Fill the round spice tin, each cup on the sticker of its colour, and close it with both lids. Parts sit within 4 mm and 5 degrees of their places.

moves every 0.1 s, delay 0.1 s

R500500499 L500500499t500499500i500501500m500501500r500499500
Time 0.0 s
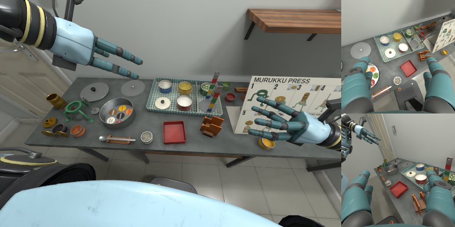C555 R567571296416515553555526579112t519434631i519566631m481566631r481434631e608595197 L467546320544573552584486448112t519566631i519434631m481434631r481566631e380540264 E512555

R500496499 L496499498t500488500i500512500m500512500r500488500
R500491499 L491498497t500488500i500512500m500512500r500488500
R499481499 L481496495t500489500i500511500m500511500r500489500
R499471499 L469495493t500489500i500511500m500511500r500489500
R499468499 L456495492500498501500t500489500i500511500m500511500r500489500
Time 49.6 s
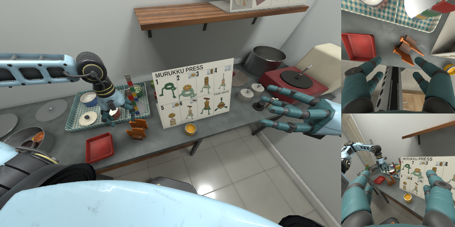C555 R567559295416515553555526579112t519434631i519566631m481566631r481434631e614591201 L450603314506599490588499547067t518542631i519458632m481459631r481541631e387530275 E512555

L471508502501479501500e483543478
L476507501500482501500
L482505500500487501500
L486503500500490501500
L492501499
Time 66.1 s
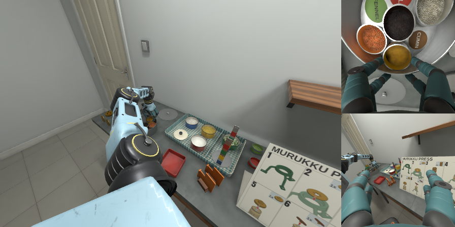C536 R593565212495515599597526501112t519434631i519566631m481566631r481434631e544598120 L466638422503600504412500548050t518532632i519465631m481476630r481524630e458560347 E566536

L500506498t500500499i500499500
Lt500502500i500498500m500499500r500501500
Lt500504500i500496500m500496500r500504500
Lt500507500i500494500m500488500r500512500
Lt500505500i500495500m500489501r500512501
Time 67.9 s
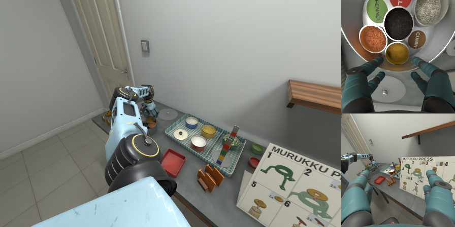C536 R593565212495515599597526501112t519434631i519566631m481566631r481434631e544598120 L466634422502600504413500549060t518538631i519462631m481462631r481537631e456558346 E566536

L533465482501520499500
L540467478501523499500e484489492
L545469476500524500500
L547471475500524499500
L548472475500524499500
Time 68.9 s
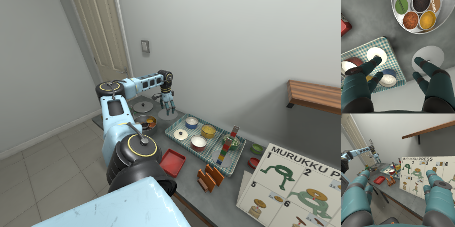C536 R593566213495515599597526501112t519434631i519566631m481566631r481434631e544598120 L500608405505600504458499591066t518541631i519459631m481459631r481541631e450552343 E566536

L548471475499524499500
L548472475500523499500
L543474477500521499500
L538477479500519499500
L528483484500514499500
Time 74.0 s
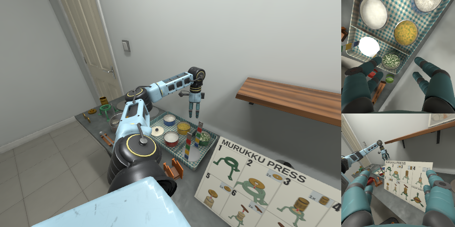C536 R593566212495515599597526501112t519434631i519566631m481566631r481434631e543598120 L540603388508600497526501597066t518541631i519459631m481459631r481541631e472562351 E566536

L545535478501524499500
L546529472500523499500
L545523466500523499500
L546520463500523499500
L545519461500524499500
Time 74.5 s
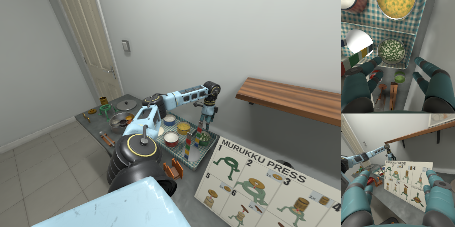C536 R593566212495515599597526501112t519434631i519566631m481566631r481434631e543598120 L560618379507600494557501582066t518541631i519459631m481459631r481541631e487570351 E566536

L545518461500524499500
L545519462500524499500
L545518465499523499500
L541517472499521499500
L536514480500518499500
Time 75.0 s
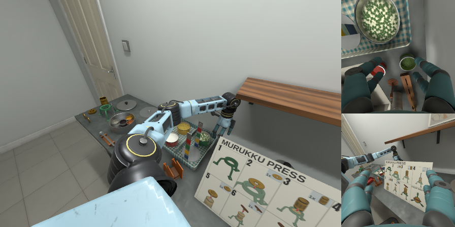C536 R593566212495515599597526501112t519434631i519566631m481566631r481434631e543598120 L580627363505600492582501557066t518541631i519459631m481459631r481541631e503576347 E566536

L527511489500514499500
L518507495500510499500
L509504499
hold
hold
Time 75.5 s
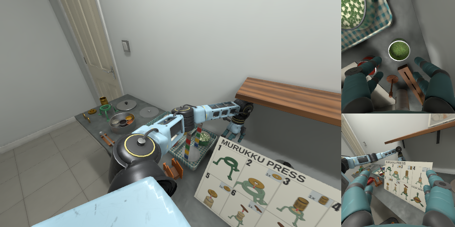C536 R592566212495515599597526501112t519434631i519566631m481566631r481434631e543598120 L591632358504599490592501539066t518541631i519459631m481459631r481541631e515577341 E566536

hold
hold
hold
L499499500
L499499501
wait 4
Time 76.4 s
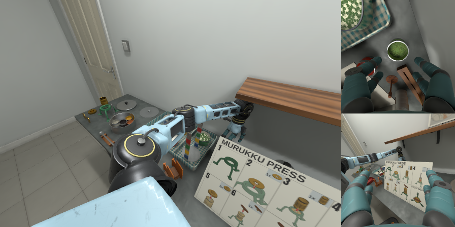C536 R592566212494515599597526502112t519434631i519566631m481566631r481434631e543598120 L591632358504599490592500539066t518541631i519459631m481459631r481541631e516577341 E566536

Le500492502
Le500486504
Le501480505
Le502479504
Le502479503
L498499500
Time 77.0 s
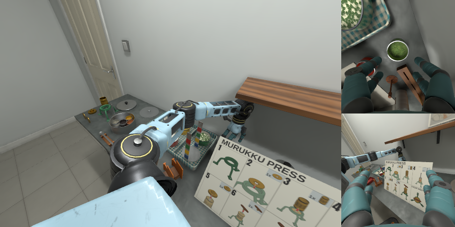C536 R592566212494515599597526502112t519434631i519566631m481566631r481434631e543598120 L591632358504599490592500539066t518541631i519459631m481459631r481541631e516571342 E566536

hold
hold
hold
L499504499
L499510499
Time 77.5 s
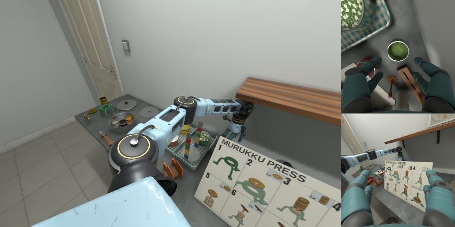C536 R592565212494515599597526502112t519434631i519566631m481566631r481434631e543598120 L591631358504599490592500539066t518541631i519459631m481459631r481541631e515567343 E566536

L499518499
L500523499
L499523499
L499518499
L499510499
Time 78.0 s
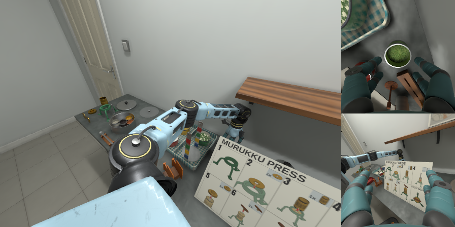C536 R592565212495515599597526501112t519434631i519566631m481566631r481434631e543598120 L591639358504599490592500539066t518541631i519459631m481459631r481541631e517570342 E566536

hold
hold
Lt500495500i500505500m500506500r500494500
Lt500489500i500511500m500512500r500488500
Lt500489500i500511500
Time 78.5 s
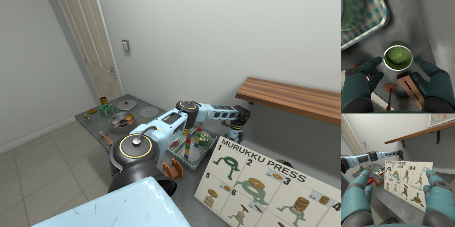C536 R592565212494515599597526502112t519434631i519566631m481566631r481434631e543598120 L591641358504599490592500539061t518538631i519461631m481461631r481539631e517571341 E566536

Lt500497499i500504499m500505499r500496499
Lt500495499i500509499m500508499r500493499
Lt500491498i500516497m500513498r500488497
Lt500490498i500517496m500513497r500487497
Lt500486498i500520496m500513497r500487497
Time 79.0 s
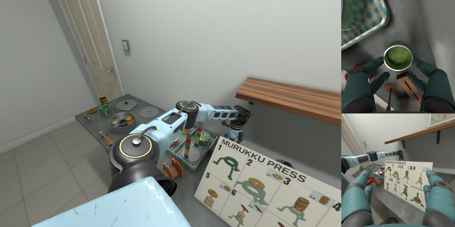C536 R592565212494515599597526502112t519434631i519566631m481566631r481434631e543598120 L591641358504599490592500539050t518533631i519466631m481476630r481524630e517571341 E566536

Li500520496r500491498
Lr500495499
Lt500488498i500518497m500500501r500500501
Lt500491499i500514498m500495502r500505502
Lt500493499i500511498m500492502r500508502
L498496500t500495499i500509499m500490502r500509502
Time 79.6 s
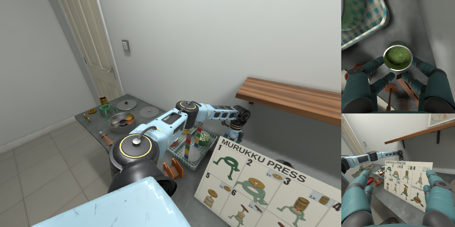C536 R592565212494515599597526502112t519434631i519566631m481566631r481434631e543598120 L591641358504599490592500539050t518532631i519466631m481485628r481516628e517571341 E566536

L498491500i500507499r500508501
L494481500t500493499i500511498m500498500r500503500e492489505
L487471501t500490499i500516498m500505499r500495499e483484510
L478465504t500487497i500521495m500510497r500489497
L471465508m500510497
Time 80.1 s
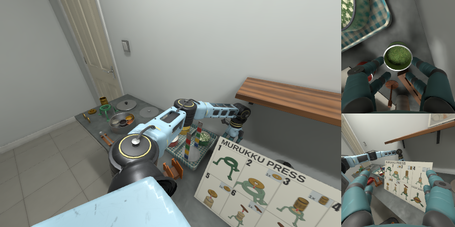C536 R592566212494515599597526502112t519434631i519566631m481566631r481434631e542598120 L590637358504599490592500539050t518532631i519465631m481477630r481523630e514569343 E566536

L468470514t500488498i500520496m500506499r500494499
L466476519t500490499i500517497m500499501r500501501
L465480524t500492499i500514498m500494502r500506502
L463483526t500493499i500511498m500492502r500508502
L460484530t500494500i500509499m500492502r500508502
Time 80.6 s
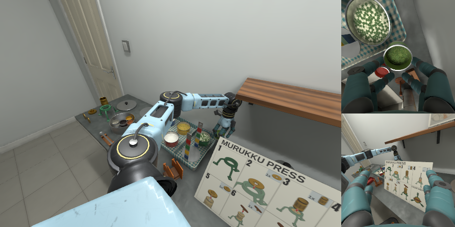C536 R593566212494515599597526502112t519434631i519566631m481566631r481434631e543598120 L577625365504599491592500539050t518532631i519466631m481484628r481517629e501564349 E566536

L455484535t500495499i500508499m500494501r500506501
L450484539t500492499i500513498m500499500r500500499
L446484539t500489498i500517497m500506498r500494498
L442487534t500487497i500521496m500510497r500490497
L438492525
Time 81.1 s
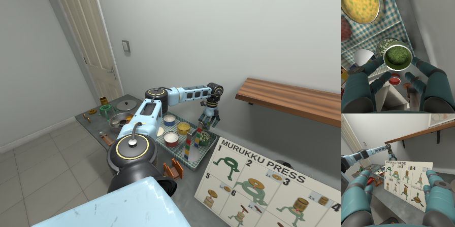C536 R593566212494515599597526502112t519434631i519566631m481566631r481434631e543598120 L558618380505599490592500539050t518532631i519466631m481478630r481522629e487562352 E566536

L434497517500499500500t500488498i500519496m500504499r500497499
L432500510t500491499i500516497m500498501r500502501
L431502506500498500500t500493499i500513498m500493502r500507502
L431503504t500494499i500511498m500492502r500508502
L431503503500498501500t500495500i500509499m500492502r500508502e451497482
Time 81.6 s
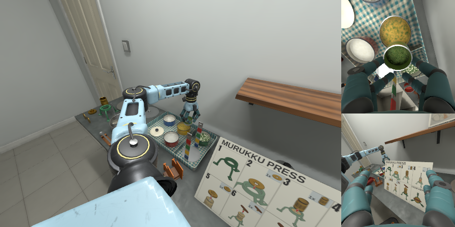C536 R593566212494515599597526502112t519434631i519566631m481566631r481434631e543598120 L531617388505599490592499540050t518532631i519465631m481483628r481517628e465560349 E566536

L431503504t500494500i500511499m500497501r500503501e454499480
L431502504t500490498i500516497m500504499r500496499
L431503504500499501500t500487497i500520496m500509497r500491497
L430503503500498501500
L430503503t500489498i500518496m500504499r500496499e468498476
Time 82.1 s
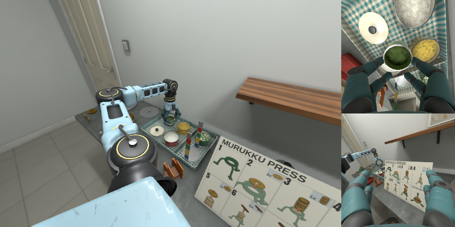C536 R593565212494515599597526502112t519434631i519566631m481566631r481434631e544598120 L502618390505599491591499542050t518532631i519466631m481481629r481520629e445558340 E566536

L430503504t500491498i500516497m500498501r500502501
L431503504500499500500t500493499i500513498m500494502r500506502
L431503504500498500500t500495499i500510498m500492502r500508502
L431503504i500509499m500493502r500507502e482498480
L431503504t500493499i500512498m500498500r500502500e485501482
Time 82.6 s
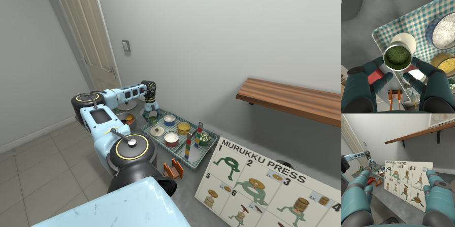C536 R593566212494515599597526502112t519434631i519566631m481566631r481434631e544598120 L472620392505599491590499544050t518532631i519465631m481480629r481520629e433557330 E566536

L432503504500499501500t500490499i500517497m500505499r500495499e489503487
L432503504t500487498i500521496m500509497r500491497
L431503504500498501500m500509498r500491498
L434503504t500489498i500519496m500504499r500496499
L440502503t500491498i500516497m500498501r500502501
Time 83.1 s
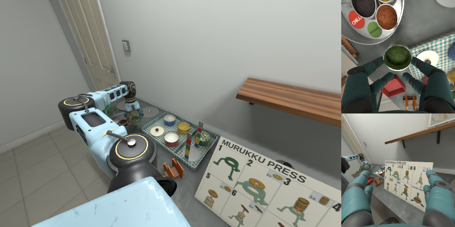C536 R593566212494515599597526502112t519434631i519566631m481566631r481434631e544598120 L443622395506599490589499545050t518532631i519466631m481484628r481516628e429557325 E566536

L452501502501499501500t500493499i500513498m500493502r500507502
L466501502t500494499i500510499m500491502r500509502
L480500501t500495500i500509499m500492502r500508502
Li500510499m500496501r500504501
L497499500t500491498i500515497m500503499r500497499
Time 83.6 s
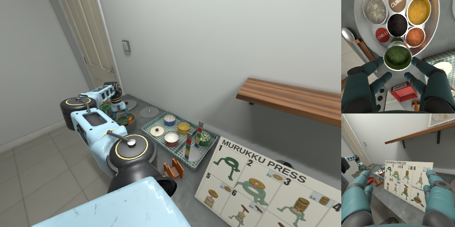C536 R593566212495515599597526502112t519434631i519566631m481566631r481434631e544598120 L423623396506599491588499547051t518532631i519465631m481478630r481523630e429558325 E566536

Lt500487497i500520496m500510497r500490497
Li500521496m500510497r500490497
Li500520496m500506498r500494498
Lt500490498i500517497m500499500r500501500
Lt500493499i500513498m500494502r500506502
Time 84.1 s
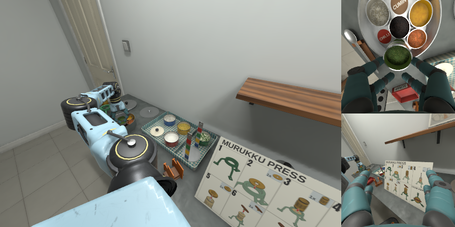C536 R593566212495515599597526502112t519434631i519566631m481566631r481434631e544598120 L422623396505599491588500547050t518531631i519466631m481485628r481515627e430558326 E566536

L501499499t500494499i500511498m500492502r500508502
L502499499t500495500i500509499m500492502r500508502
Lt500494500i500511499m500496501r500504501
Lt500491499i500516498m500503500r500497500
Lt500487498i500520496m500509498r500491498
